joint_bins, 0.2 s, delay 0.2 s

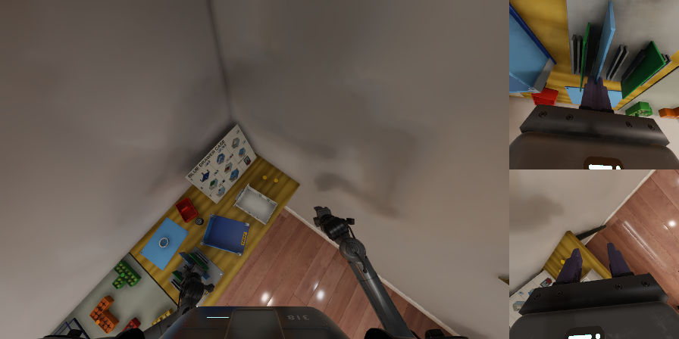R joints -31 26 -7 113 -10 -58 -72, 316 -311 999, 36 -9 -93, -91 -26 -33, 48. L joints -34 35 -53 93 50 -46 76, 73 306 883, 26 34 -91, -79 61 0, 2. Torso joints 739. Base. Head 0 69. Camera 216 0 1846, 36 0 -93, 0 -100 0

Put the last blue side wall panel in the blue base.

128 128 128 129 128 127 128 130 124 139 125 148 136 120 120 1 127 128 128 128 128 128
